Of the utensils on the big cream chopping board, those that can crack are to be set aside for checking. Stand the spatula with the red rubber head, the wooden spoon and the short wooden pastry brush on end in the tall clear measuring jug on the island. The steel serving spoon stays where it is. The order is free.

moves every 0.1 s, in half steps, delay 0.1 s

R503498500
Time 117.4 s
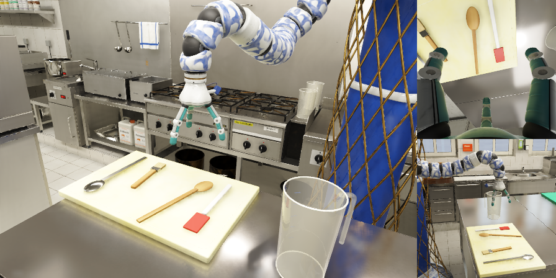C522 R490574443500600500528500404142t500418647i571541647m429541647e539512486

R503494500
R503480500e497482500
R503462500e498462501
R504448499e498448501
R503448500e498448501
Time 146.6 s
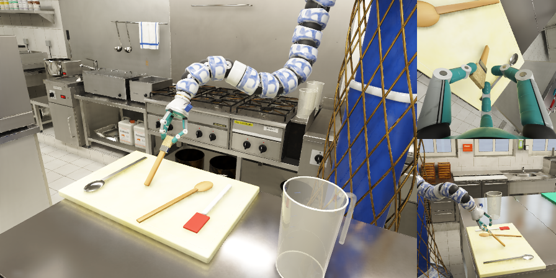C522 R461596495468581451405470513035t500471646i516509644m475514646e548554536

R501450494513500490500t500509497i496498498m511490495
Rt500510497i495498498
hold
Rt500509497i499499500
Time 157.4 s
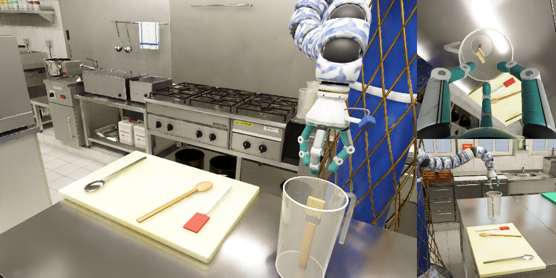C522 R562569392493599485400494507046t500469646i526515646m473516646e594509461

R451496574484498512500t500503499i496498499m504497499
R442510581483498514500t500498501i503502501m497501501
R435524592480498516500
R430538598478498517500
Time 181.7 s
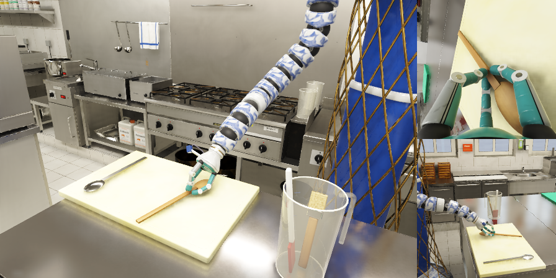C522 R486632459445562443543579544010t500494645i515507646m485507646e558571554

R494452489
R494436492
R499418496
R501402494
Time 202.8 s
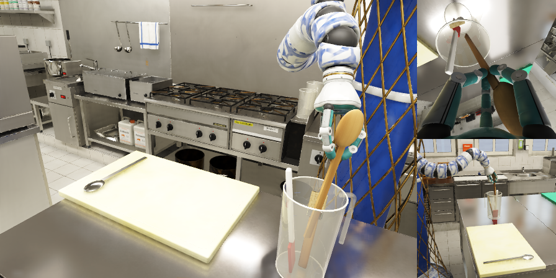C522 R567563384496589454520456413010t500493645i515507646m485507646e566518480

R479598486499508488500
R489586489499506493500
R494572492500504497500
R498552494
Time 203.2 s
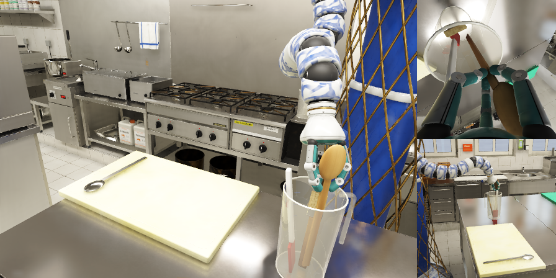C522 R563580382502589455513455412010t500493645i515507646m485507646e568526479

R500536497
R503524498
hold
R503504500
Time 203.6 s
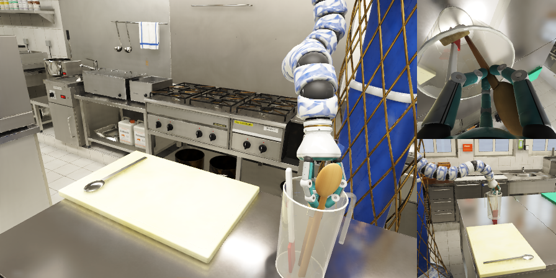C522 R562588381502589455512455412010t500493645i515507646m485507646e570530478

hold
hold
hold
hold
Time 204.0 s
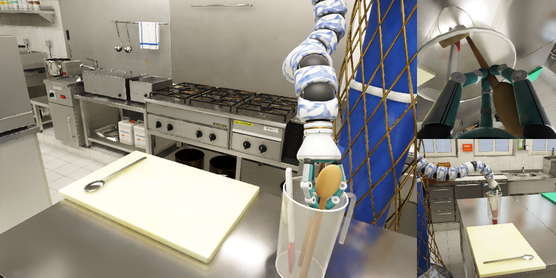C522 R562589380502589455512455412010t500493645i515507646m485507646e570530478

R501498502
hold
hold
R501498502
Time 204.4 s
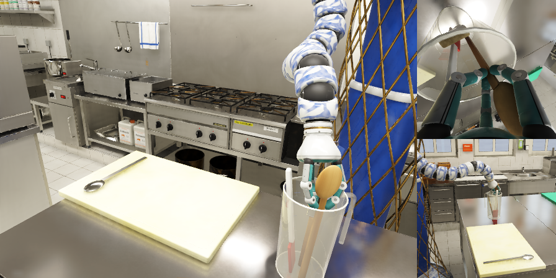C522 R562589380502589455512455412010t500493645i515507646m485507646e570530478

hold
hold
hold
hold
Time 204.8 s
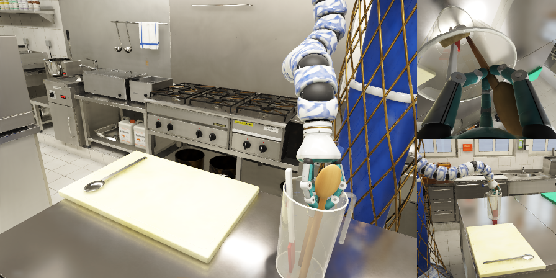C522 R562589381502589455512455412010t500493645i515507646m485507646e570530478

hold
hold
hold
hold
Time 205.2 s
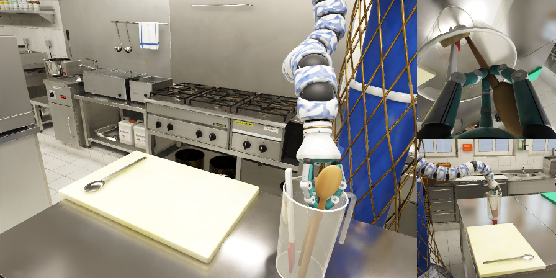C522 R562589381502589455512455412010t500493645i515507646m485507646e570530478

hold
hold
hold
hold
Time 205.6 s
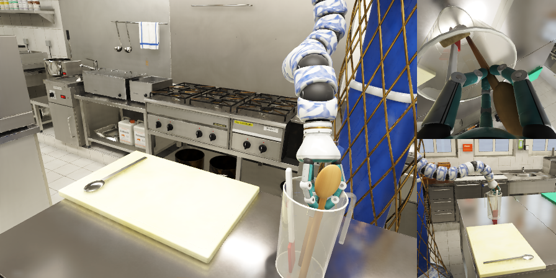C522 R562589381502589455512455412010t500493645i515507646m485507646e570530478

hold
hold
hold
hold
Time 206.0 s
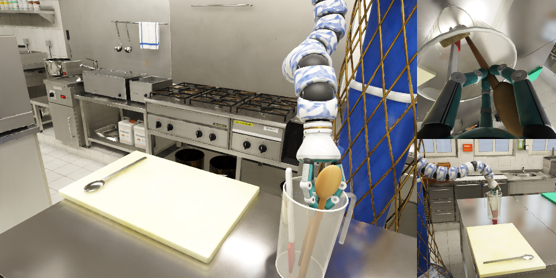C522 R562589381502589455512455412010t500493645i515507646m485507646e570530478

hold
hold
hold
hold
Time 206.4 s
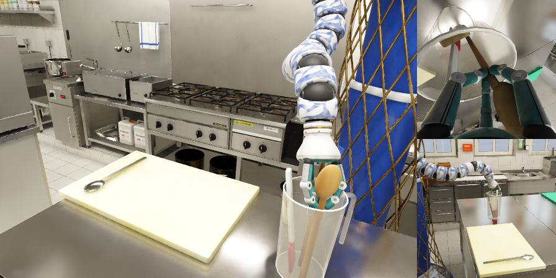C522 R562589381502589455512455412010t500493645i515507646m485507646e570530478

Rt500499500i498500499m502500499
Rt500493501i500502500m499502500
Rt500487501i504504500m496504500
Rt500486501i505504500m496504500
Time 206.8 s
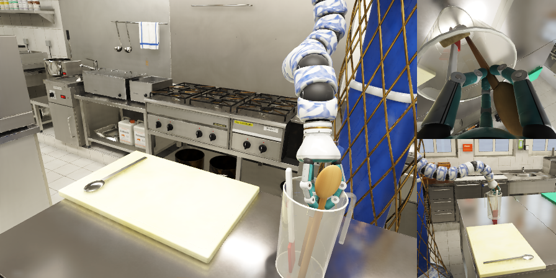C522 R562589381502589455512455412012t500492646i515507646m485507646e570530478

Ri504503500m496503500
hold
hold
hold
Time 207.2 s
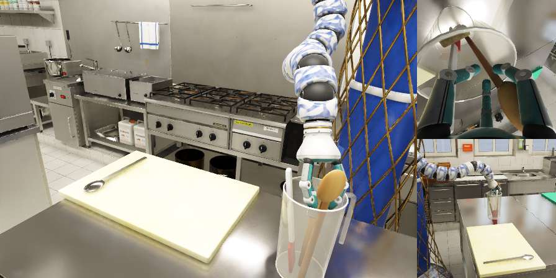C522 R562589381502589455512455412028t500478647i519511646m481511646e570530478

R501492504
R500482510
R500466516
R499454524
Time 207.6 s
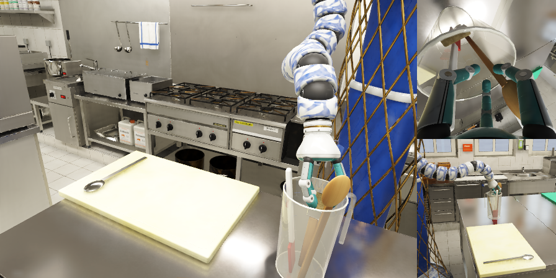C522 R562588381501589455512455412029t500478647i519511646m480512646e570530479

R499442531
R498428540
R497418548t500488500i511506500m490506500
R493410556t500479500i518510500m483510500
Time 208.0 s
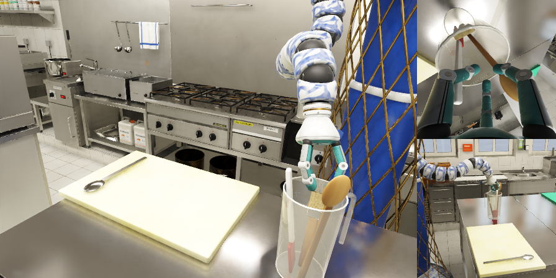C522 R562578386501589454512454412029t500478647i519511646m480512646e565527484

R486418572
R479438590
R472462606e433480596
R468478614e433484606
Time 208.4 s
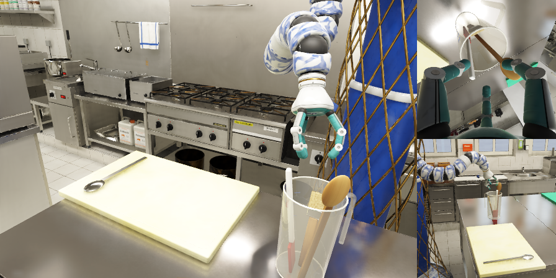C522 R559564398500589454512454412067t500458647i536520647m464521646e556522493

R470486610
R472492601
R479492583
R482494565
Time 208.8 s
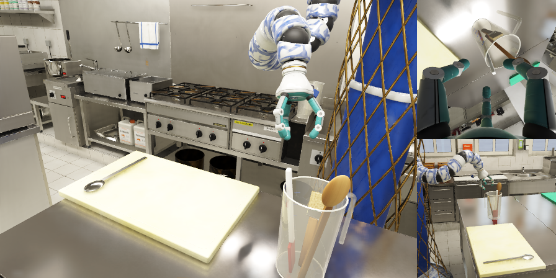C522 R554561417500589454512454412070t500457647i537521646m463521646e545520511

R491494543
R494498522
hold
hold
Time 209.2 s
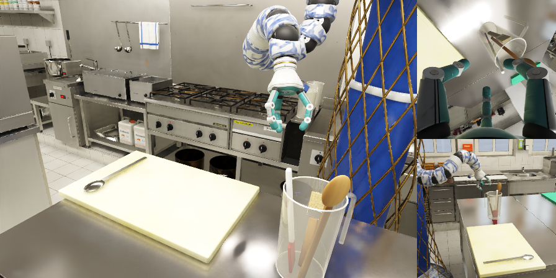C522 R551560426501589454512454412070t500457647i537521646m463521646e542520520

hold
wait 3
R503500498
hold
hold
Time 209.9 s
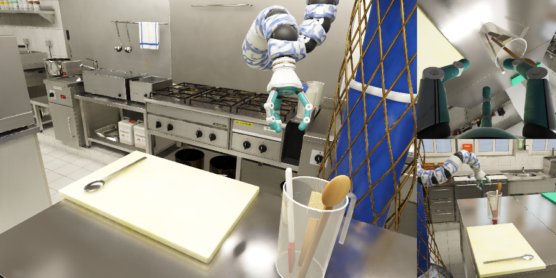C522 R551561426502589454512455412070t500457647i537521646m463521646e541520520

hold
hold
hold
hold
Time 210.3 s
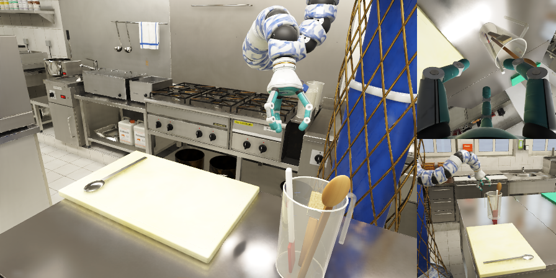C522 R551561426502589454512455412070t500457647i537521646m463521646e541520520

hold
hold
hold
hold
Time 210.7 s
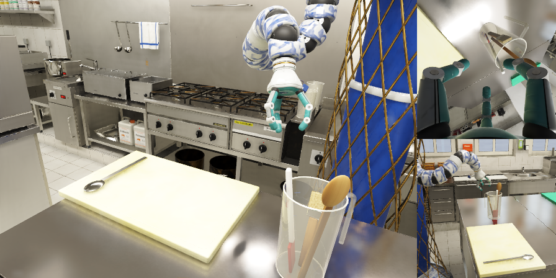C522 R551561426502589454512455412070t500457647i537521646m463521646e541520520

done
